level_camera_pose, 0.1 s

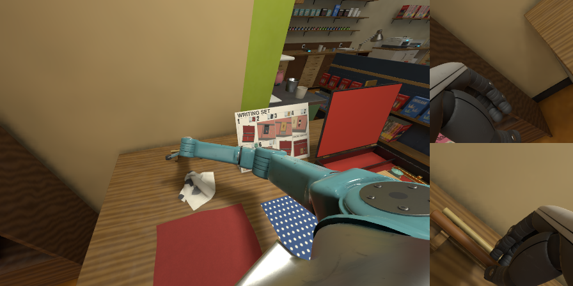R -136 507 549, -4 97 26, -16 -26 95, 7, tips 16 36 124, 21 59 125, 5 58 125. L -495 371 -12, 0 100 1, 47 1 -88, 23, tips 15 -28 124, 21 -66 125, 4 -66 125. Base. Head -36 39. Camera 1376, 0 63 78, 100 0 0
R466627387496597526484474595007t500500500i500500500m500500500 L376593247500600501547501412023t500500500i500500500m500500500 B500500500 E500500

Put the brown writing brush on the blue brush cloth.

R471624381496597526484474595000t501512496i499493497m500495498 Lm499500499 E501500
